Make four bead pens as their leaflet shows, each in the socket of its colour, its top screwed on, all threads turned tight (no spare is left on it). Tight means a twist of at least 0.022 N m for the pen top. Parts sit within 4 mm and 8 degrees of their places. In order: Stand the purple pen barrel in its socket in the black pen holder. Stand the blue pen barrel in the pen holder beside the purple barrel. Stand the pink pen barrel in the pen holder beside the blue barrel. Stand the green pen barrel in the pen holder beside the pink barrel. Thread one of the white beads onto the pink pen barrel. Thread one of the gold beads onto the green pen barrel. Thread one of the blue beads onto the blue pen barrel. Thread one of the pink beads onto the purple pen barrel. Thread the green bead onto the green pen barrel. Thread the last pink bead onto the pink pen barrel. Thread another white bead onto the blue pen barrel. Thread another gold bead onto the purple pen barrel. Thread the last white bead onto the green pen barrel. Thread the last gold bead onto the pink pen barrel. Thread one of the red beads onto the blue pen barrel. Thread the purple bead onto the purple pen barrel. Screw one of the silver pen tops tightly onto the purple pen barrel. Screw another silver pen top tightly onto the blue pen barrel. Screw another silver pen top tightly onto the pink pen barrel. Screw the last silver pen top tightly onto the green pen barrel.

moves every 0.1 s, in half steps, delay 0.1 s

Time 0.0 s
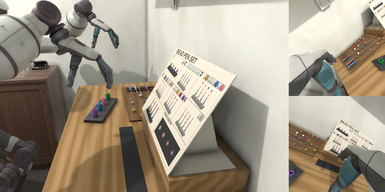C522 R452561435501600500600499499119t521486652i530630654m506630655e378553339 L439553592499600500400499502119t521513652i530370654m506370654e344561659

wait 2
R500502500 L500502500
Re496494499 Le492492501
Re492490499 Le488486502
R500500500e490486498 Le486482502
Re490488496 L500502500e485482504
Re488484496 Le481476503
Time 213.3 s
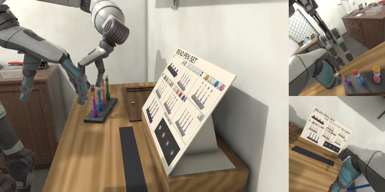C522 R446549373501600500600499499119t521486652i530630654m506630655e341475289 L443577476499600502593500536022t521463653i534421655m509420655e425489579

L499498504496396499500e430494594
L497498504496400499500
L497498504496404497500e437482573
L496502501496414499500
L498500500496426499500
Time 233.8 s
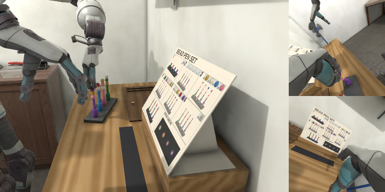C522 R446549373501600500600499499119t521486652i530630654m506630655e341475289 L442578477500600500500500600000t522452652i534431654m509433653e409479600

L504500499500564502500e534510465
L502502498502576502500
L503498496502586502500
L503498496502596502500e559516427
L503500496502602502500
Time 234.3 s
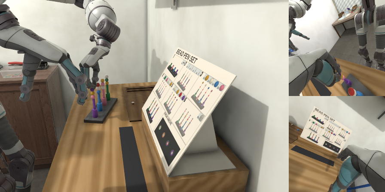C522 R446549373501600500600499499119t521486652i530630654m506630655e341475289 L442578477500600499562500579000t522452652i534431654m509433653e419484588

L503500494502604500500e569498404
L499500494504604501500
L501498496504604499500e559486402
L501498496504604501500
L501498496504604499500e545478410
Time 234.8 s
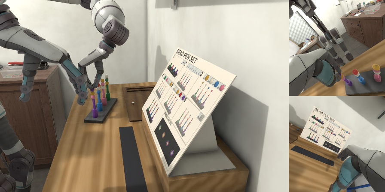C522 R446549373501600500600499499119t521486652i530630654m506630655e341475289 L443578476500600498600500497000t522452652i534431654m509433653e433483565

L498500498504602499500
L498498498504592499500e529474434
L498500498504574499500
L500500498502542498500
hold
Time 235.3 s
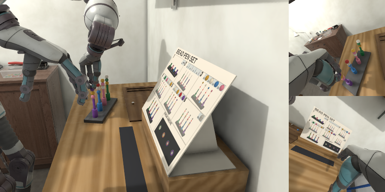C522 R446549372501600500600499499119t521486652i530630654m506630655e341475289 L443578476499600499568500427000t522452652i534431654m509433653e440478551

L502500502502502498500
hold
hold
hold
L500500500500498500500t500492498
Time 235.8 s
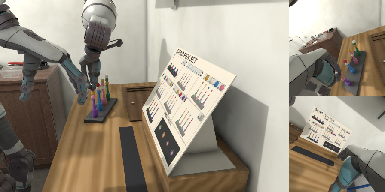C522 R446549373501600500600499499119t521486652i530630654m506630655e341475289 L443578476499600500567501425000t522452652i534431654m509433653e440478551

Lt500498499i499501499m500498500
L500500500500496500500t499506501i500494500m500492501
Lt499510501i500491500m500489501
L500500500500496500500t499510501i500492500m500490501
L500500500500492500500i499495500m500494500
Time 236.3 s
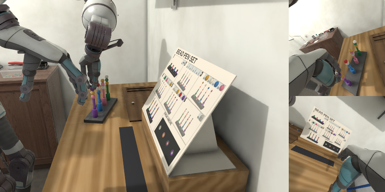C522 R446549373501600500600499499119t521486652i530630654m506630655e341475289 L443578476499600500568501427015t521459653i534424654m509424654e440478551

L500500502500468500500i499499500m500498500e493504517
L500500502500438500500
L502500502500414500500m500501500e477518555
L501502504498402500500
L501500504498396500500e460516583
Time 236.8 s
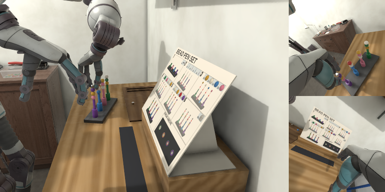C522 R446549373501600500600499499119t521486652i530630654m506630655e341475289 L443578476500600501595500467022t521463653i533421654m509421654e435482561

L499500504498396502500
L501498504498396502500e446508592
L499500504498396500500
L499498504496394499500e435498597
L497498504496396499500
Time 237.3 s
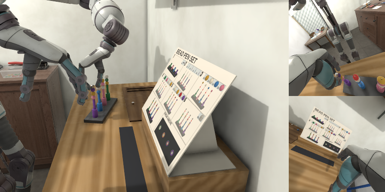C522 R446549373501600500600499499119t521486652i530630654m506630655e341475289 L443578477500600502582499557021t521463653i533421654m509421654e422483584

L497498504496402499500e438486581
L498498502496410499500
L498498500496420497500e455474551
L498498500496432497500
L498498500496442497500
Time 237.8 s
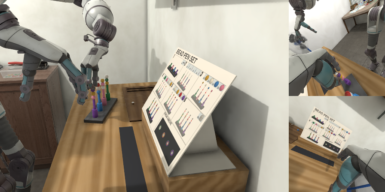C522 R446549373501600500600499499119t521486652i530630654m506630655e341475289 L442578477499600502515499599021t521463653i533421654m509421654e411478598

L496502501498444500500e467512529
L496500499498444500500e454550535
L496500499498442498500
L496500501498440498500
L498496500498438498500
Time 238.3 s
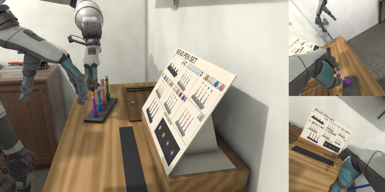C522 R446549373501600500600499499119t521486652i530630654m506630655e341475289 L442578477498600501464499593021t521463653i533421654m509421654e401487605

L498500498500432498500
L499500496501426496500
L501500496501418496500
L500500498501406496500e513578460
L499500496501398496500
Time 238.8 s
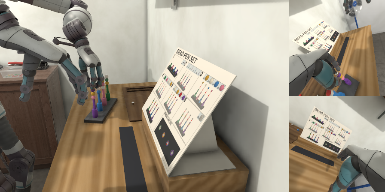C522 R446549373501600500600499499119t521486652i530630654m506630655e341475289 L441578477498600500414498551021t521463653i533421654m509421654e398505602

L499498494503396496500e546584418
L499498494502402498500e558568408
L501498494504412499500
L499500496504438499500e536544429
L498500498504472499500
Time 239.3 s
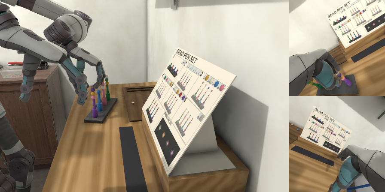C522 R446549373501600500600499499119t521486652i530630654m506630655e341475289 L441578476499600498405498469021t521463653i533421654m509421654e408522583

hold
hold
L500500500502500500500i500499500
Lt500496500i500503500m500503500
L500500500502502500500t500495500i500504500m500504500
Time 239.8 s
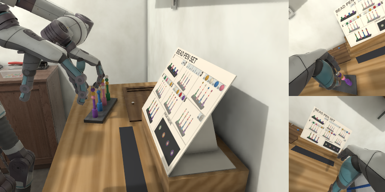C522 R446549373501600500600499499119t521486652i530630654m506630655e341475289 L441578476499600500407499463021t521463653i533421654m509421654e409522581

L500500500500504500500m500504500
L500500500500504500500t500496500i500504500m500504500
Lt500496500i500504500m500504500
L500500500500508500500t500496500i500504500m500504500
L500500500500534500500t500496500i500504500m500504500
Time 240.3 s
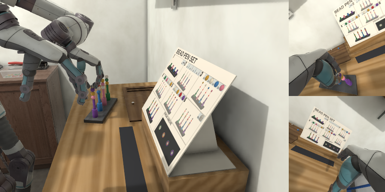C522 R446549373501600500600499499119t521486652i530630654m506630655e341475289 L441578476499600500406499465008t521456653i533428654m509428654e409521582

L500500502500562500500t500501500i501500500m500504500e475448565
L499500506498586500500t500501500i500499500m500505500
L499500506498598502500t501495498i499502499m500501499e453418590
L499500506498602502500t501490497i499505498m500501498
L501498504496600501500t501487496i499507498m500502498e465418563
